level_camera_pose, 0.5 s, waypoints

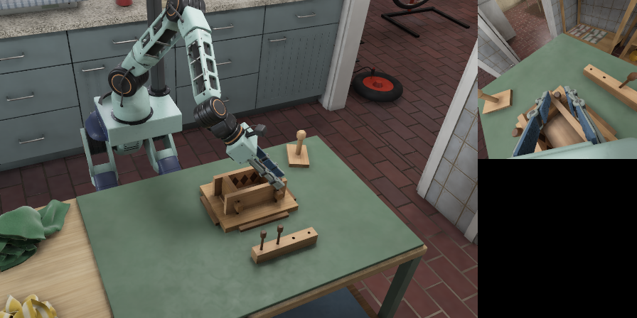R 165 888 1021, 70 71 -5, -7 0 -100, 36. Base. Camera 1017, 4 63 78, 100 -6 0
R541722505570571495493500400036 B500500500

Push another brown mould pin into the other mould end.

R540718505570572495493500400036
